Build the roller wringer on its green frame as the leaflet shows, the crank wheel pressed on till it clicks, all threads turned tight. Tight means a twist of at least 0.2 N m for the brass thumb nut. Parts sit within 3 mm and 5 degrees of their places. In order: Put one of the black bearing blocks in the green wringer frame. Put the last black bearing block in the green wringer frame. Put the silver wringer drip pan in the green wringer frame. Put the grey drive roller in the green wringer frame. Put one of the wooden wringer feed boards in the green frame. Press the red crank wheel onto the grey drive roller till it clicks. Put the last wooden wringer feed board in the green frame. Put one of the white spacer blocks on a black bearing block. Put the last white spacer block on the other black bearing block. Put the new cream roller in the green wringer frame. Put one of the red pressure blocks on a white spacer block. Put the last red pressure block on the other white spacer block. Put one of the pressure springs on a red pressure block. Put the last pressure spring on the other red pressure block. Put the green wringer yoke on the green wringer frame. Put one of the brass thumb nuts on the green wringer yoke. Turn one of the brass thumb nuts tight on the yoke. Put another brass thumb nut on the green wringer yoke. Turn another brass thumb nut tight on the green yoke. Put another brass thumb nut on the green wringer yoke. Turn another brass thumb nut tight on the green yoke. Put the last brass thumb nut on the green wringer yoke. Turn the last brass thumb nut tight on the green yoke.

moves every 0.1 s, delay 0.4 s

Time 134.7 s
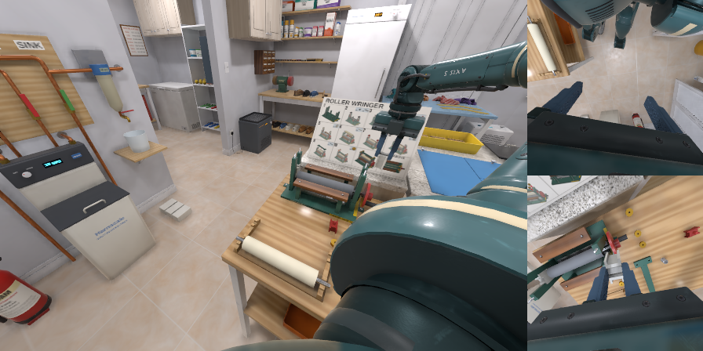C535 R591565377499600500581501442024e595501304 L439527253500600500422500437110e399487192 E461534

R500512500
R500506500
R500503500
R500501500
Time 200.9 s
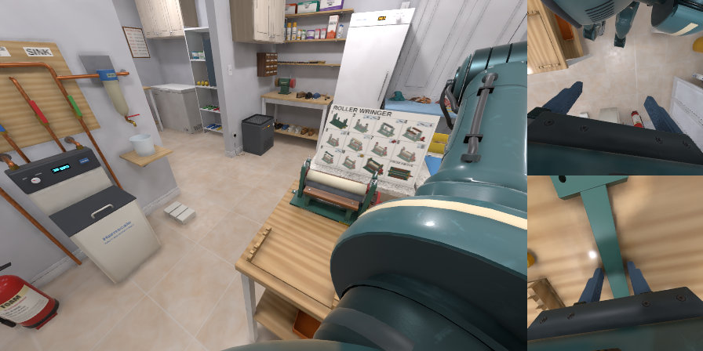C535 R589636306500600500586500450033e583508323 L439528253500600500422500437110e399487192 E461534

hold
R500491500
R500482500
R500480500
R500482499
R500489500
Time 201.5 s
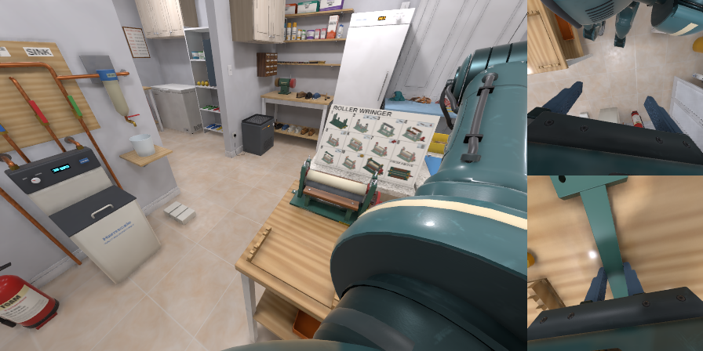C535 R589636306500600500586500450030e583507322 L439528253500600500422500437110e399487192 E461534

hold
R500499500
hold
hold
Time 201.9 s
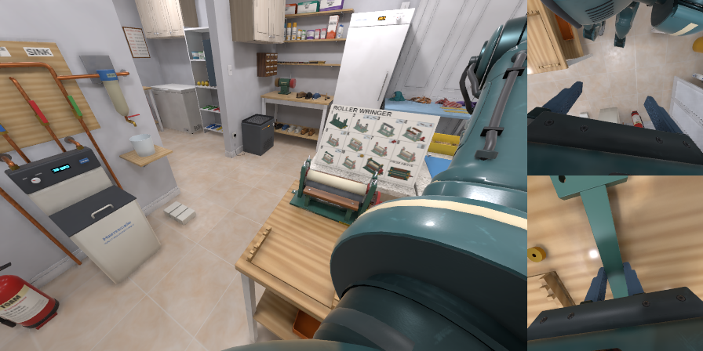C535 R589628306500600501586500450030e583499316 L439528253500600500422500437110e399487192 E461534

B506502500
B513506500
B516507500
hold
hold
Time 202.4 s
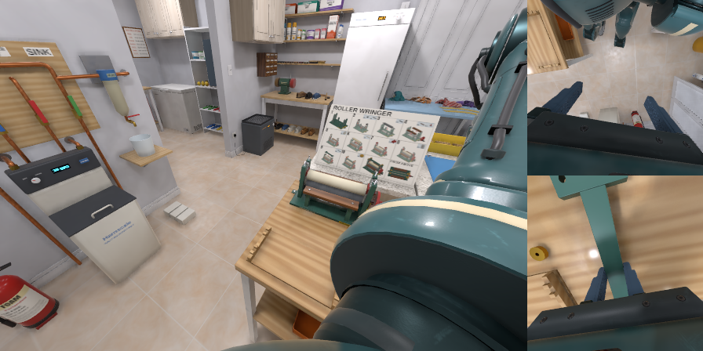C535 R589628306500600500586500450030e583499316 L439528253500600500422500437110e398487192 E461534

hold
R501499499
hold
hold
